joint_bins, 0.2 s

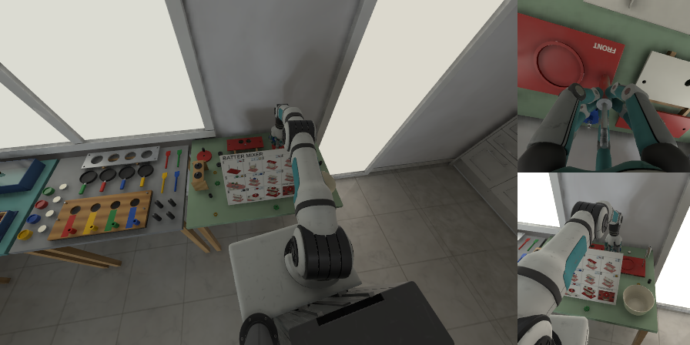R joints 15 81 41 -1 57 -56, 759 -184 909, 1 -1 -100, 75 66 0, 17, tips 0 -15 146, 16 -5 147, 11 14 146, -10 14 147, -15 -5 147. Torso joints 860. Base. Camera 12 166 1794, 54 -16 -83, -28 -96 0

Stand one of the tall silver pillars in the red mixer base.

128 128 128 128 128 128 13 128 120 132 139 123 135 134 138 136 119 136 135 118 127 134 128 128 128 128
